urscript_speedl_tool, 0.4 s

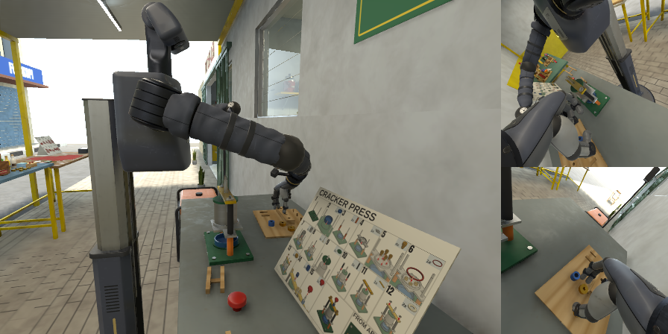R 129 354 1025, -3 100 -1, -40 0 92, 45, tips 15 17 124, 24 77 125, 6 77 125, -10 40 66, -22 39 60. L -111 134 1206, 0 100 0, 10 0 99, 20, tips 16 -22 107, 17 -72 108, 6 -43 74, -10 -40 66, -21 -39 60. Base. Camera 466, 0 17 98, 100 -1 0

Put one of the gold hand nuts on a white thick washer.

speedl(in_tool([-0.106, -0.025, 0.115, -0.01, -0.04, 0.15]), a=5) # right
rq_move(133) # right
set_thumb([0.000, 0.000, 0.000]) # right
set_index([0.000, 0.000, 0.000]) # right
set_middle([0.000, 0.000, 0.000]) # right
set_ring([0.000, 0.000, 0.000]) # right
set_little([0.000, 0.000, 0.000]) # right
speedl(in_tool([0.000, 0.000, 0.000, 0.00, 0.00, 0.00]), a=5) # left
rq_move(202) # left
set_thumb([0.000, 0.000, 0.000]) # left
set_index([0.000, 0.000, 0.000]) # left
set_middle([0.000, 0.000, 0.000]) # left
set_ring([0.000, 0.000, 0.000]) # left
set_little([0.000, 0.000, 0.000]) # left
set_base([0.000, 0.000, 0.000])
